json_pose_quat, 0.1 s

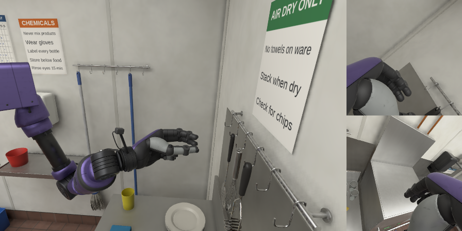R 559 55 1795, 0 0 -100, 100 0 0, 168, tips 26 -19 216, 37 182 218, 7 183 219, -22 184 213, -49 181 180. L 624 839 1458, 71 70 -3, 71 -71 0, 46, tips 26 -45 218, 42 -117 219, 11 -118 219, -17 -71 114, -37 -69 103. Camera 1085 322 1825, -70 63 -34, 66 75 2
{"right": {"position": [0.559, 0.055, 1.795], "rotation": [0.000, 0.707, 0.707, -0.001], "gripper": 0.168, "thumb": [0.026, -0.019, 0.216], "index": [0.037, 0.182, 0.218], "middle": [0.007, 0.183, 0.219], "ring": [-0.022, 0.184, 0.213], "little": [-0.049, 0.181, 0.180]}, "left": {"position": [0.624, 0.839, 1.458], "rotation": [0.265, -0.664, -0.275, -0.643], "gripper": 0.046, "thumb": [0.026, -0.045, 0.218], "index": [0.042, -0.117, 0.219], "middle": [0.011, -0.118, 0.219], "ring": [-0.017, -0.071, 0.114], "little": [-0.037, -0.069, 0.103]}}

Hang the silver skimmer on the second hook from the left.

{"right": {"rotation": [0.001, 0.707, 0.707, -0.001], "thumb": [0.026, -0.018, 0.216]}, "left": {"position": [0.621, 0.836, 1.459], "rotation": [0.267, -0.662, -0.274, -0.644], "index": [0.042, -0.118, 0.219], "middle": [0.011, -0.117, 0.220], "ring": [-0.017, -0.071, 0.115]}}
